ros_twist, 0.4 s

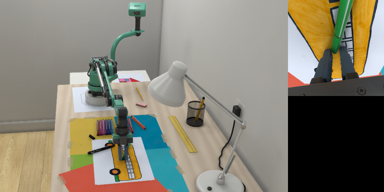R 419 -350 17, 24 -25 -94, 72 70 0, 13. Camera 1126 -1317 870, -49 76 -44, 83 56 4

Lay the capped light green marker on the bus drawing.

twist: {linear: {x: -0.001, y: 0.001, z: 0.003}, angular: {x: 0.00, y: 0.00, z: 0.00}}
gripper: {position: 0.030}
